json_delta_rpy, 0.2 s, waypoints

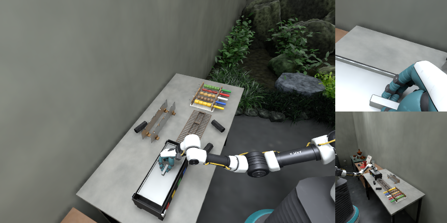R 753 -273 137, 24 35 -91, 84 -54 2, 8, tips 14 32 124, 23 55 125, 6 55 125, -10 40 59, -19 37 57. Base. Camera 702 227 1030, 1 -72 -69, -100 4 -6

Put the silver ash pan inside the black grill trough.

{"arm": {"position": {"x": -0.1, "y": 0.4, "z": -12.8}, "grip": 0.00, "thumb": {"thumb_x": 3.5, "thumb_y": 25.1, "thumb_z": -9.7}, "index": {"index_x": -2.2, "index_y": -11.8, "index_z": -4.9}, "middle": {"middle_x": -0.8, "middle_y": -10.4, "middle_z": -5.3}, "ring": {"ring_x": -0.2, "ring_y": 0.1, "ring_z": -0.7}, "little": {"little_x": 1.0, "little_y": 0.1, "little_z": 0.4}}}
